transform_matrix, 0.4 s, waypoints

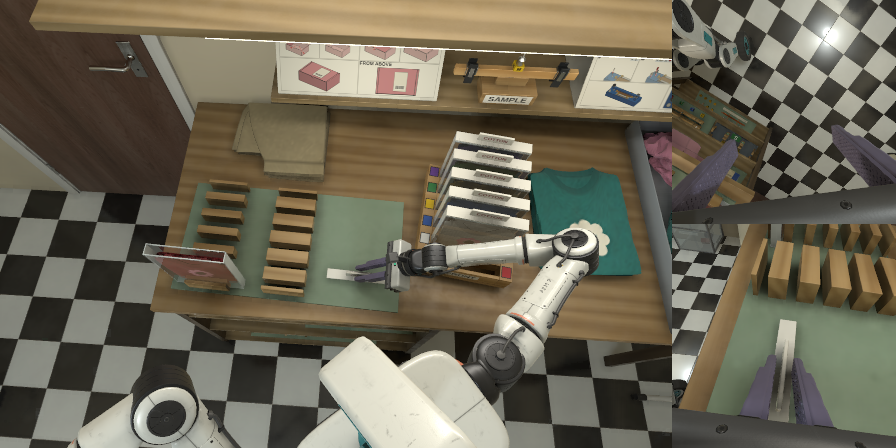R 408 -204 46, 43 51 -74, 77 -64 0, 22. L 260 528 332, 8 -6 -100, -7 100 -6, 128. Base. Camera 148 47 1253, 33 -21 -92, -56 -83 -1
right matrix: 0.479 0.766 0.427 0.408 0.568 -0.642 0.514 -0.204 0.669 -0.004 -0.743 0.046; gripper: 0.022
left matrix: -0.995 -0.065 0.081 0.260 -0.070 0.996 -0.057 0.528 -0.077 -0.062 -0.995 0.332; gripper: 0.128
base: 0.000 0.000 0.000

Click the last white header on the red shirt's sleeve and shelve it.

right matrix: 0.479 0.766 0.428 0.408 0.568 -0.643 0.514 -0.205 0.669 -0.003 -0.743 0.039; gripper: 0.000
left matrix: -0.995 -0.067 0.077 0.260 -0.072 0.996 -0.059 0.528 -0.073 -0.064 -0.995 0.331
